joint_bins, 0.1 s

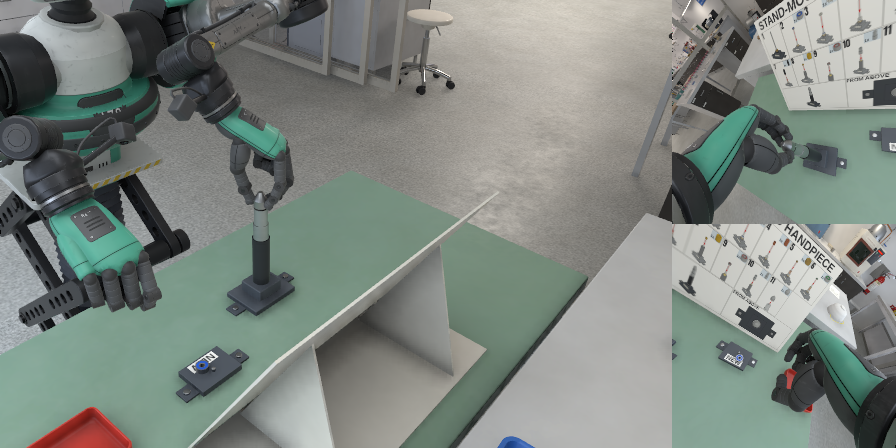R joints 96 70 -77 118 -113 71 -129, 530 -235 153, 3 7 -100, 100 0 3, 11, tips 17 28 106, 18 66 107, 6 43 75, -9 40 66, -21 39 60. L joints 125 16 -101 98 82 -99 116, 500 11 186, -1 -2 -100, -78 -62 2, 11, tips 14 -33 124, 24 -61 126, 6 -59 125, -10 -42 56, -22 -42 51. Torso joints 220. Base. Camera 1066 -528 656, -51 66 -55, 76 64 6

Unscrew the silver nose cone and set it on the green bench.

128 128 128 128 128 128 128 31 128 128 128 128 128 128 128 128 128 128 128 128 128 128 128 134 111 114 103 156 120 158 0 128 128 128 128 128 128 128 128 128 128 127 127 128 128 128 128 128 128 128
